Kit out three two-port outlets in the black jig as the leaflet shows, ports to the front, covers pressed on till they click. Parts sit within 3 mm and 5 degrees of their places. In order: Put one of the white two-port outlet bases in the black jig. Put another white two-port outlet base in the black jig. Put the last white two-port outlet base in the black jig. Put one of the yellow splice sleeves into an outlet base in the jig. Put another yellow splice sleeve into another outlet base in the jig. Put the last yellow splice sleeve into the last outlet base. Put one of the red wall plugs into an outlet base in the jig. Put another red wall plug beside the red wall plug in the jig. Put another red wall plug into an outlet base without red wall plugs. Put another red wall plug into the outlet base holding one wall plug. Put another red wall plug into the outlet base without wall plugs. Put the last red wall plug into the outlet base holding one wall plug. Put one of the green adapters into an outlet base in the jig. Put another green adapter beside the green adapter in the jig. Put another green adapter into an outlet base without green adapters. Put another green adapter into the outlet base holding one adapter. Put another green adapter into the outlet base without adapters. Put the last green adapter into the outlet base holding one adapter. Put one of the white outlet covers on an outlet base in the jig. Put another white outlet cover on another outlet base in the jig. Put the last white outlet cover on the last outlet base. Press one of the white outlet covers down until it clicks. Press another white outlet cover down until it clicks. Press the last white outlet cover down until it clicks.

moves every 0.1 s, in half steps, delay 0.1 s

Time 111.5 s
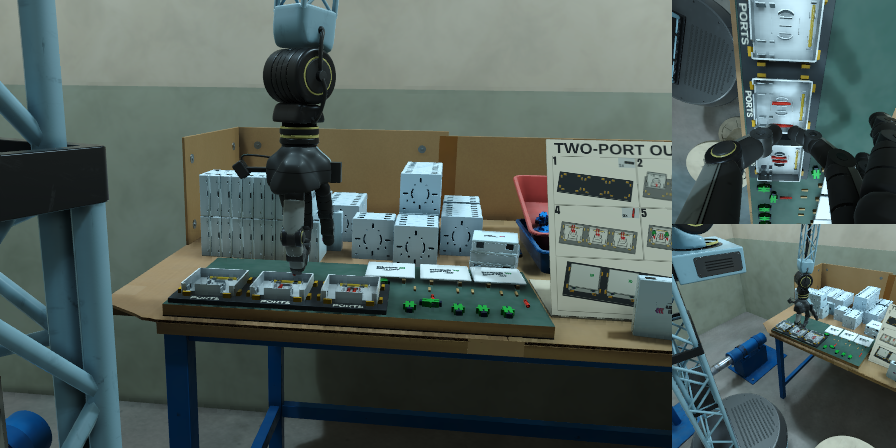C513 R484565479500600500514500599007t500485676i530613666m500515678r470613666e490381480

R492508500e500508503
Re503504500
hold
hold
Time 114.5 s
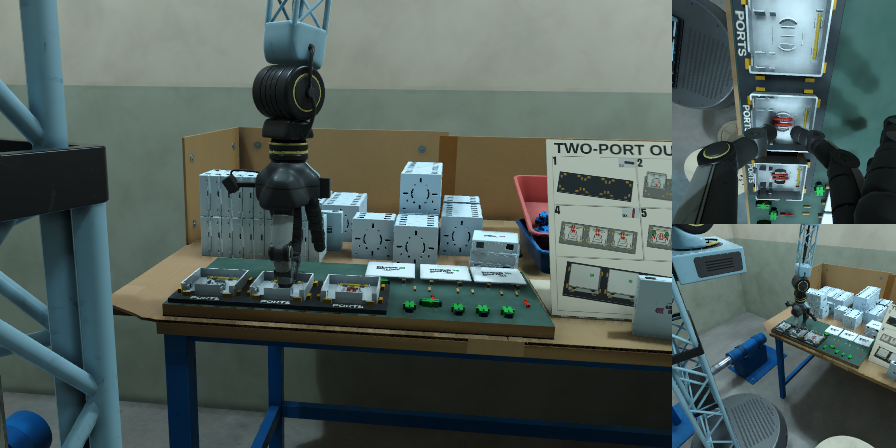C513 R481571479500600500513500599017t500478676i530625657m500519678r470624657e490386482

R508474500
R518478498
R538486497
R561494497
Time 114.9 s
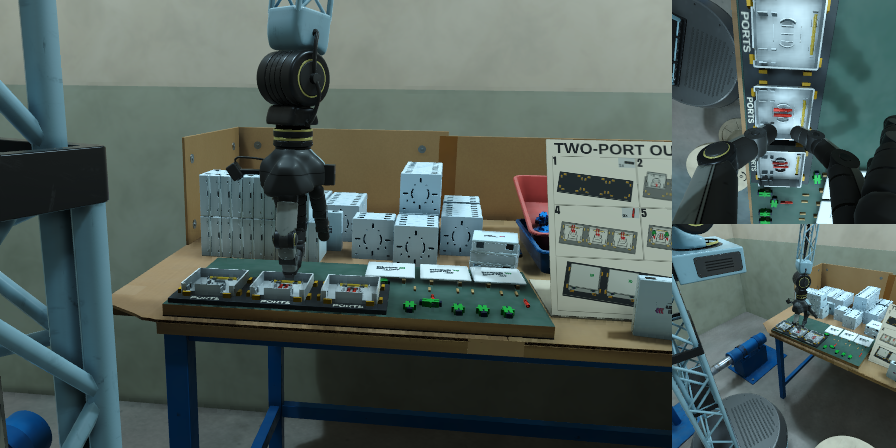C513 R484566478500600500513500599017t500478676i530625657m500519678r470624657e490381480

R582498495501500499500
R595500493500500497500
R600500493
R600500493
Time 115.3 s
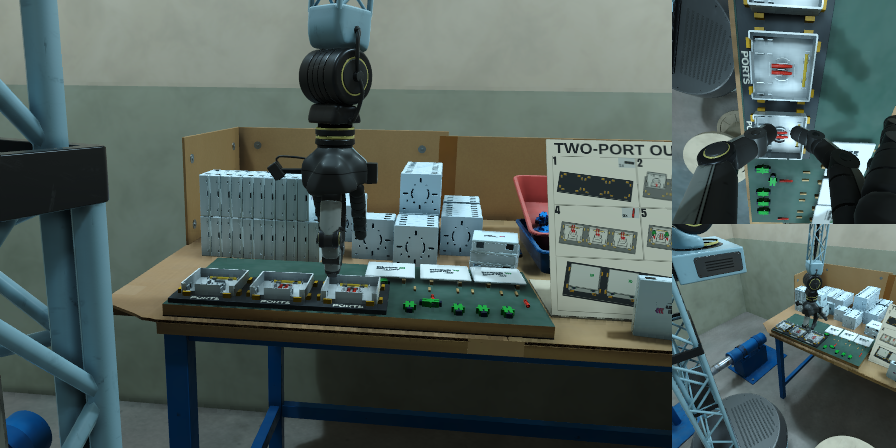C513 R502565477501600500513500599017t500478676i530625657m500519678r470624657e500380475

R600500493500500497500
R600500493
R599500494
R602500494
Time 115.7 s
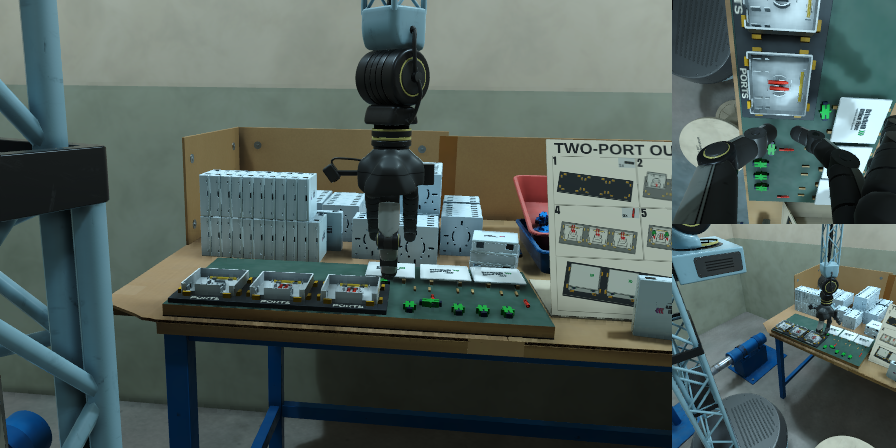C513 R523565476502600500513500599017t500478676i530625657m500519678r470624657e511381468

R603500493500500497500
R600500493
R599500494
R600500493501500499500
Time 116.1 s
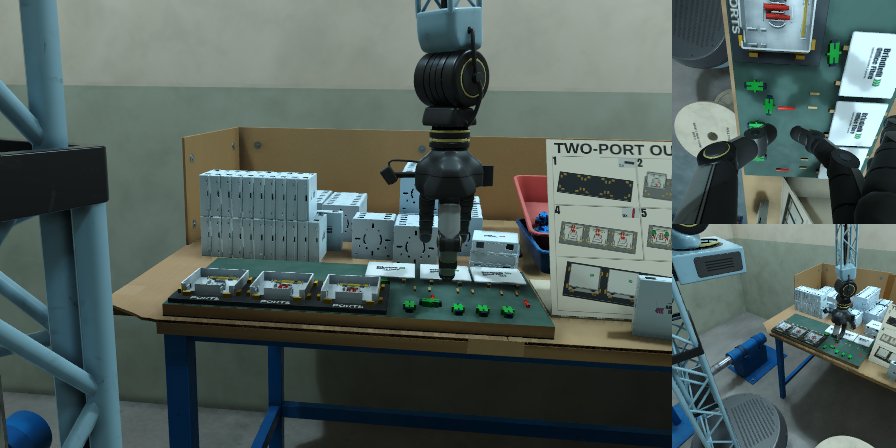C513 R545565474503600499513500599017t500478676i530625657m500519678r470624657e522383461

R597502493
R593504494500500497500
R578512496
R558520497500500497500
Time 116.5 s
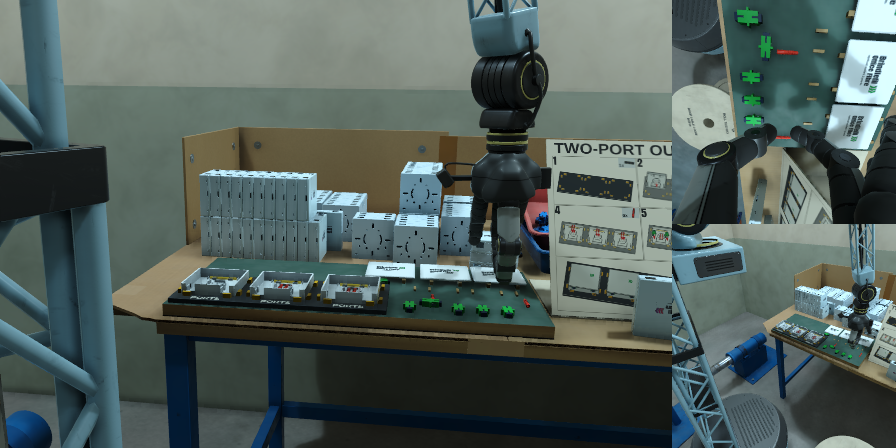C513 R566566473504600499513500599017t500478676i530625657m500519678r470624657e531387454

R534520496
R516512498
R504506498
R500502500501500499500
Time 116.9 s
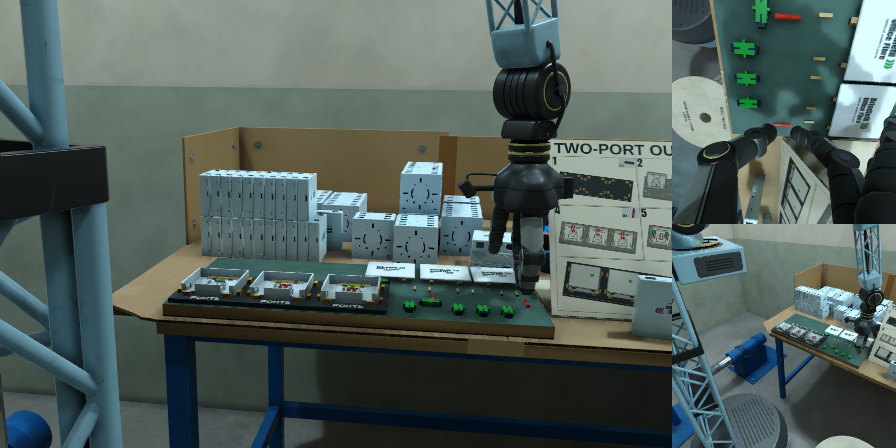C513 R572570472504600499513500599017t500478676i530625657m500519678r470624657e535392452

R500500500
hold
hold
R500504500
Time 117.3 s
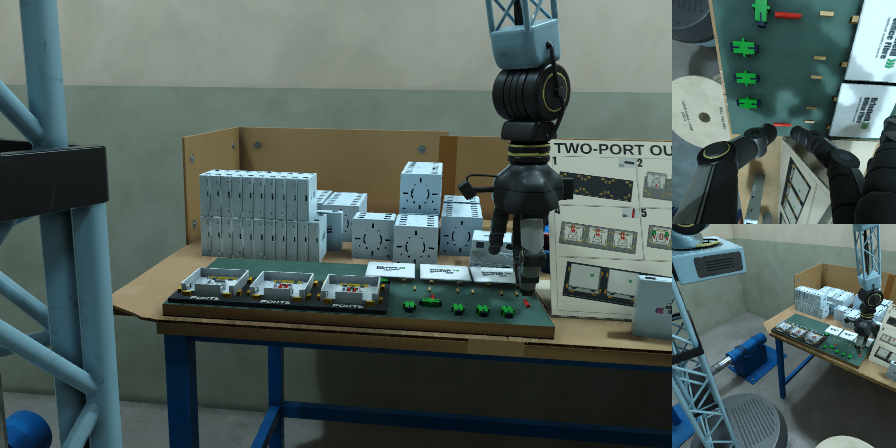C513 R572570472505600500513500599017t500478676i530625657m500519678r470624657e535392451

R501508501
R501510499
R500510500
R500512500
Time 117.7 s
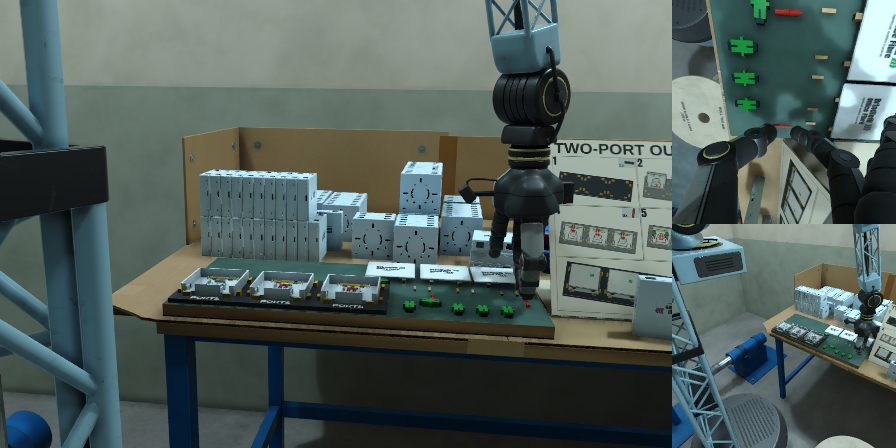C513 R573572472505600499513500599017t500478676i530625657m500519678r470624657e535393451

R500512500
R500512500
R500508500
hold
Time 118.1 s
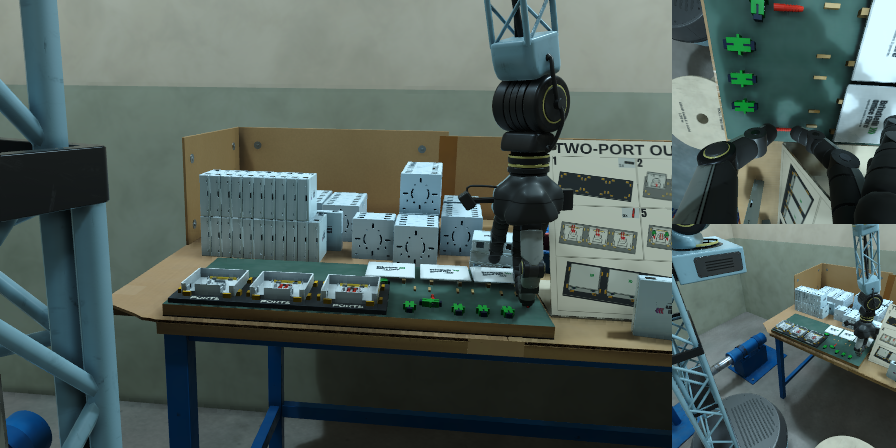C513 R573574472505600500513500599017t500478676i530625657m500519678r470624657e535396452

hold
Rm500499500
Rt500503500m500496500
Rt500504500m500495500
Rt500504500m500495500
Rt500504500m500495500
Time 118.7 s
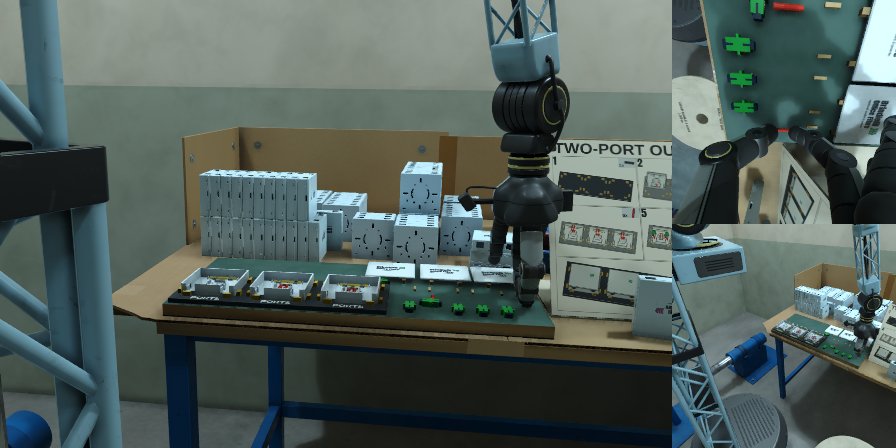C513 R573574472505600500513500599011t500481676i530625657m500515678r470624657e535396452

Rt500504500m500495500
Rt500504500m500495500
Rt500501499i500499501m500497498
Rt500502499i500496504m500496498r500495504
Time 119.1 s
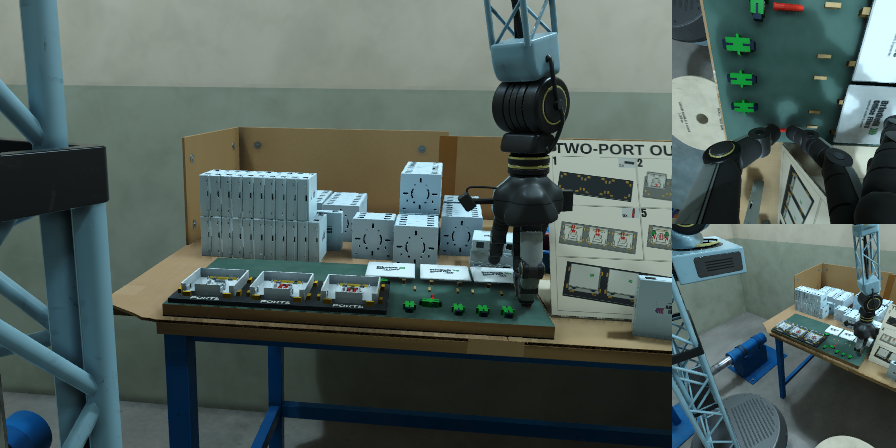C513 R573574472505600500513500599006t500483676i530625657m500513679r470624657e535396452

R500498500i500495505r500493506
R500492500t500502499m500496498r500493506
R499482501r500494505
R497474500i500498501r500495504
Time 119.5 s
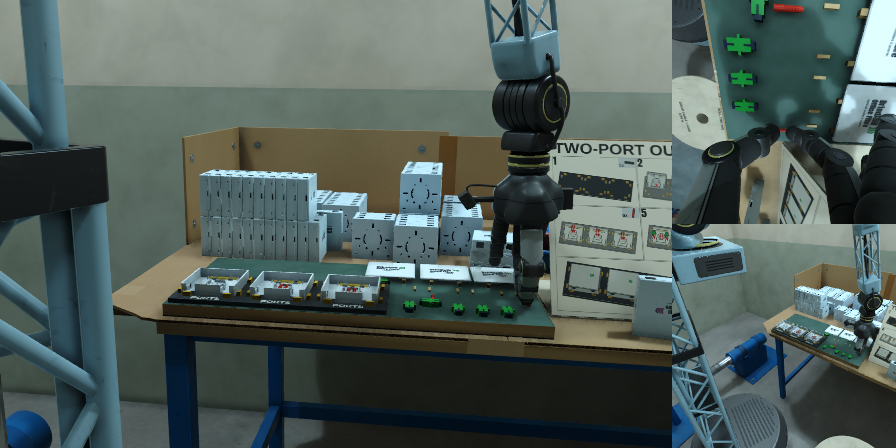C513 R573573472505600500513500599007t500482676i530620662m500512678r470618663e535396452

R483468500
R465466502i500497502
R441472505i500495503
R420480509499500501500
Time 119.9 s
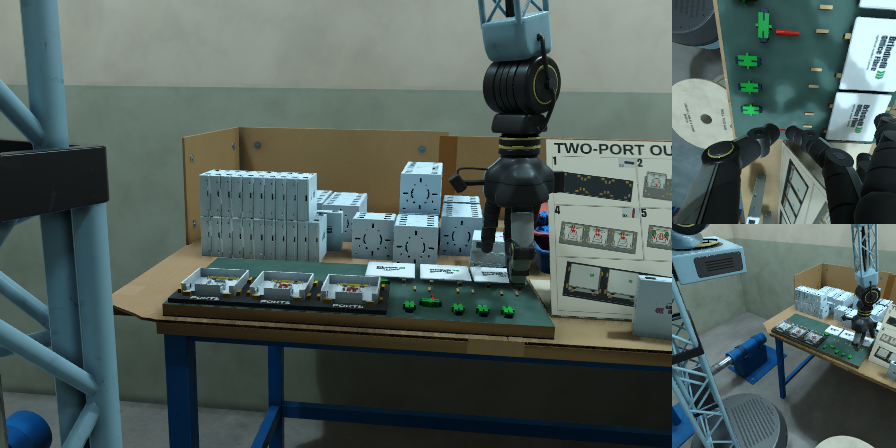C513 R567567472505600500513499599007t500482676i530617663m500512678r470614666e533389452

R404490508
R400496510
R396500509500500503500
R396500509
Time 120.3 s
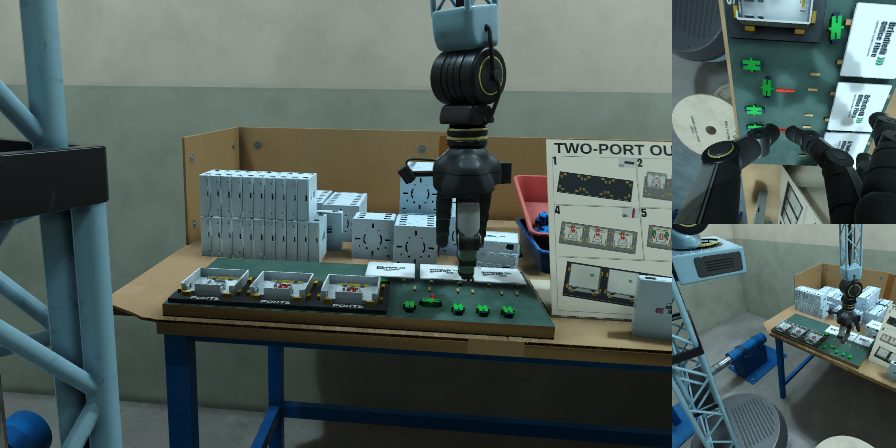C513 R547565474505600500513500599007t500482676i530613666m500512678r470614666e524383459

R397500507
R396500509
R396500509500500503500
R396500509
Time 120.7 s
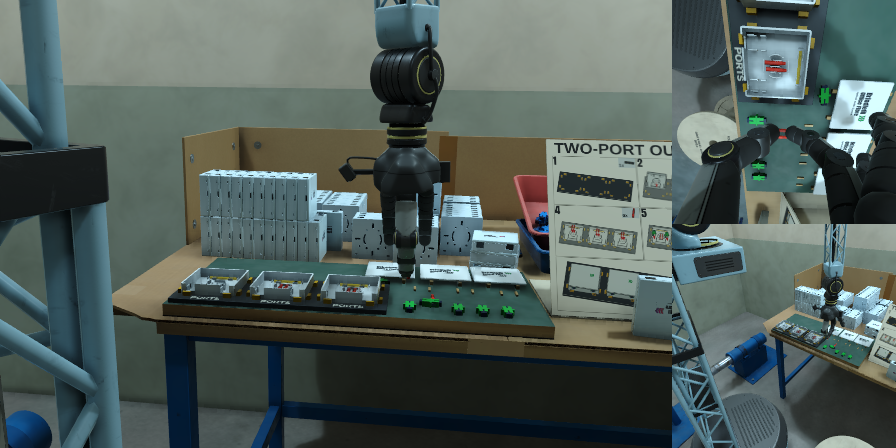C513 R524565476504600500513500599007t500482676i530613666m500512678r470614666e513380467

R397500507
R397500510499500501500
R397500510
R397500507500500503500
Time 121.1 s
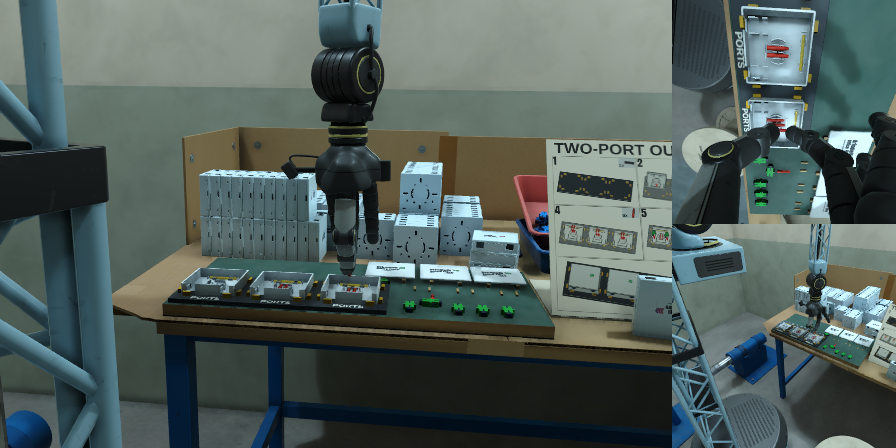C513 R502565479503600500513500599007t500482676i530613666m500512678r470614666e500380475

R397500507
R396500509e433502527
R396500509
R396500509500500503500
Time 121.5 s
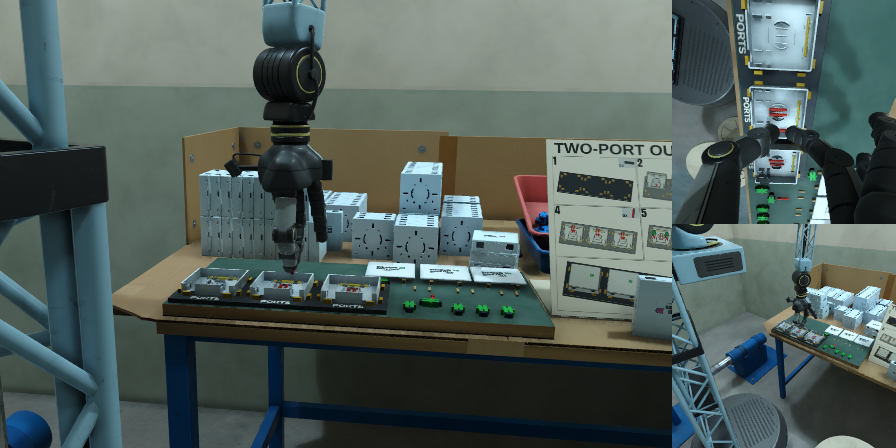C513 R480565481502600500513500599007t500482676i530613666m500512678r470614666e485380481

R398500509
R401500509
R412502505
R432508505499500501500
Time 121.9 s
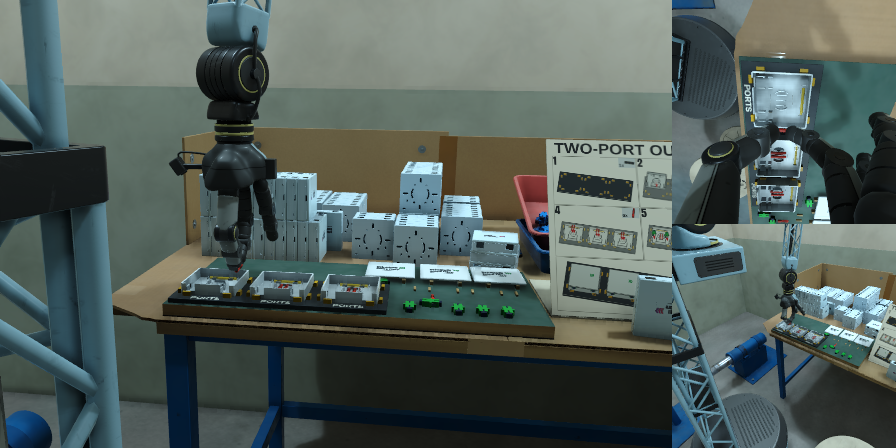C513 R458565483501600500513499599007t500482676i530613666m500512678r470614666e469380486

R459510503500500503500
R482510502
R493508502
R497504500500500500500
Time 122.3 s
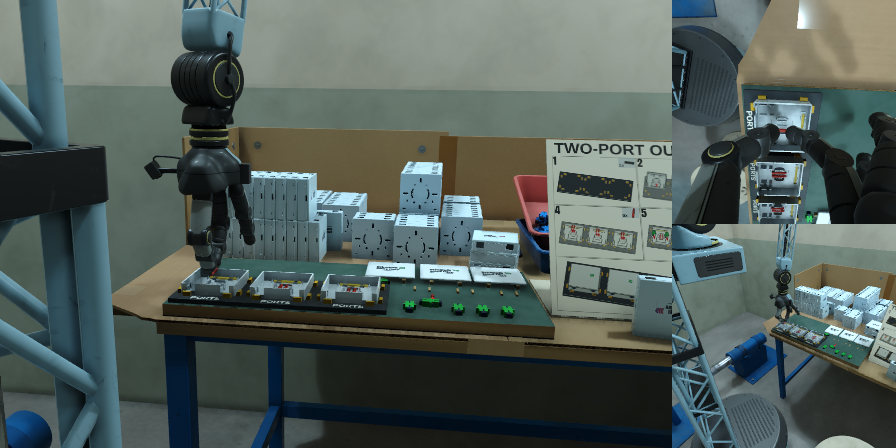C513 R450567483500600500514500599007t500482676i530613666m500512678r470614666e461382488

hold
hold
hold
R501502501
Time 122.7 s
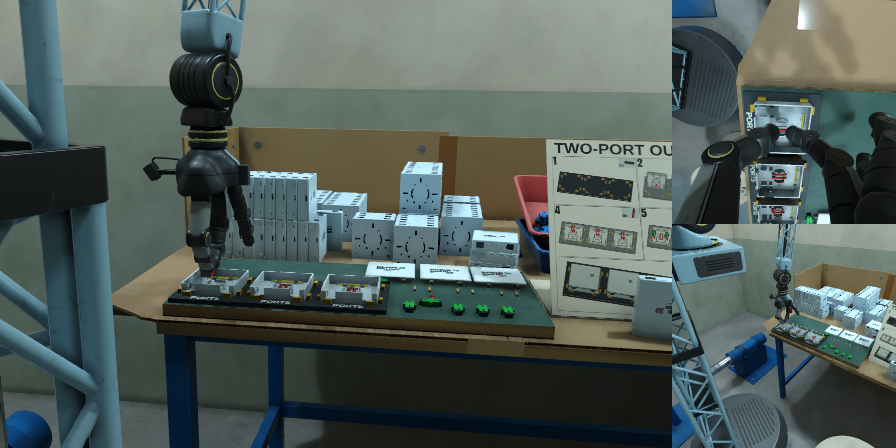C513 R450567483500600500514500599007t500482676i530613666m500512678r470614666e460383489

R500506503
R499510501
R500512500
R500512500
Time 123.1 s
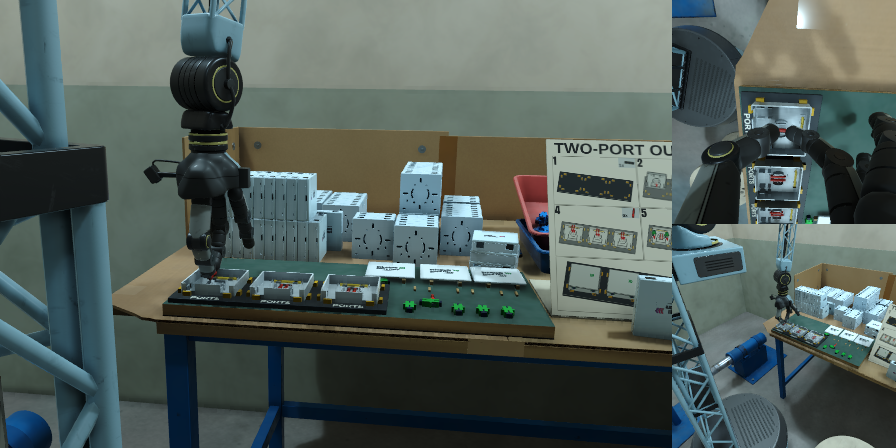C513 R450569484500600500513500599007t500482676i530613666m500512678r470614666e460384489

R500510500
R500510500
R500510500
hold
